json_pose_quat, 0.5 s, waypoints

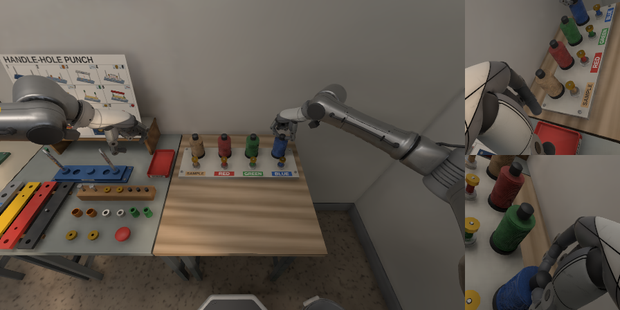R 704 -199 116, 0 0 -100, 58 81 0, 8, tips 17 33 122, 21 67 124, 7 48 68, -11 47 60. L 549 300 223, 0 0 -100, -71 71 0, 24, tips 15 -23 122, 17 -79 124, 7 -47 80, -11 -43 71. Base. Head 0 48. Camera 135 0 648, 67 0 -75, 0 -100 0
{"right": {"position": [0.704, -0.199, 0.116], "rotation": [0.001, -0.306, -0.952, 0.000], "gripper": 0.008, "thumb": [0.017, 0.033, 0.122], "index": [0.021, 0.067, 0.124], "middle": [0.007, 0.048, 0.068], "ring": [-0.011, 0.047, 0.060]}, "left": {"position": [0.549, 0.300, 0.223], "rotation": [0.001, 0.383, -0.924, 0.001], "gripper": 0.024, "thumb": [0.015, -0.023, 0.122], "index": [0.017, -0.079, 0.124], "middle": [0.007, -0.047, 0.080], "ring": [-0.011, -0.043, 0.071]}, "base": [0.000, 0.000, 0.000], "head": [-0.002, 0.837]}

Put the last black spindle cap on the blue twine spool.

{"right": {"position": [0.704, -0.199, 0.138], "rotation": [0.001, -0.305, -0.952, 0.001], "gripper": 0.013, "thumb": [0.016, 0.029, 0.122], "index": [0.017, 0.071, 0.123]}, "left": {"position": [0.548, 0.300, 0.223]}}
